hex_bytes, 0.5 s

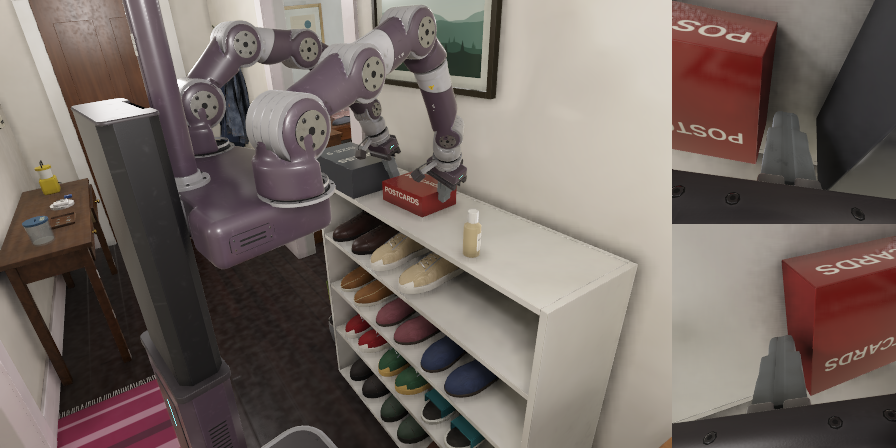R 252 472 1082, 6 90 42, -59 -31 75, 0. L 138 465 1271, 32 94 14, -51 5 86, 0. Camera 527, -4 44 90, 100 9 0

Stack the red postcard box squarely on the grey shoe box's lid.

7FB8CC86480E80F805FFF7FC71B82B800800800FFF
